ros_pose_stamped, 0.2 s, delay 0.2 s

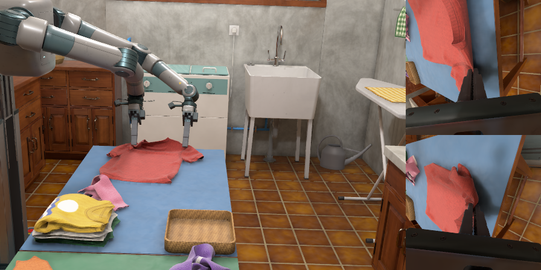R 475 36 814, 5 -63 -77, 0 77 -63, 5. L 702 37 813, -6 -63 -78, 0 78 -63, 3. Base. Camera 756 -1936 1476, 1 95 -30, 100 0 3
right_pose: {position: {x: 0.4748, y: 0.0357, z: 0.8137}, orientation: {x: -0.009, y: 0.941, z: -0.337, w: 0.023}}
right_gripper: {position: 0.0046}
left_pose: {position: {x: 0.7020, y: 0.0372, z: 0.8132}, orientation: {x: -0.009, y: -0.942, z: 0.334, w: 0.027}}
left_gripper: {position: 0.0026}
base: {forward: 0.0000, left: 0.0000, turn_left: 0.000}

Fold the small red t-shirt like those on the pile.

right_pose: {position: {x: 0.4738, y: 0.0456, z: 0.8067}, orientation: {x: -0.008, y: 0.939, z: -0.344, w: 0.024}}
right_gripper: {position: 0.0063}
left_pose: {position: {x: 0.7019, y: 0.0468, z: 0.8061}, orientation: {x: -0.008, y: -0.940, z: 0.341, w: 0.024}}
left_gripper: {position: 0.0000}
base: {forward: 0.0000, left: 0.0002, turn_left: 0.000}
